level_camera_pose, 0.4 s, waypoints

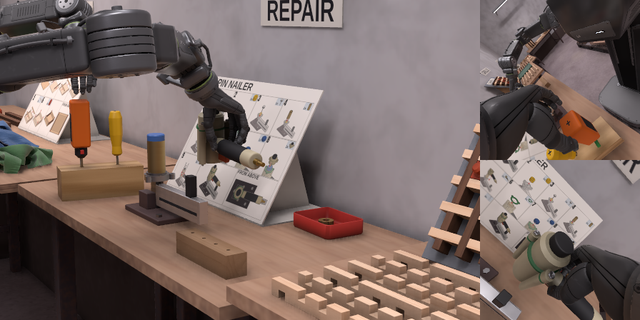R -33 250 1480, 1 100 2, 82 -2 58, 24, tips 13 20 104, 17 57 106, 3 57 105, -11 56 102, -23 52 92. L -372 168 1766, -1 100 0, -32 0 95, 63, tips 12 -2 105, 18 -77 106, 4 -77 105, -11 -77 102, -23 -76 91. Base. Camera 422, 0 19 98, 100 0 0
R492562620501600502582498558024t500500500i500500500m500500500r500500500l500500500 L407542692499600500468500595063t500500500i500500500m500500500r500500500l500500500 B500500500

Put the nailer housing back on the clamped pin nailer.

R474547635504600496581499559009t501533486i500480493m501490496r501494498 Ll500498500
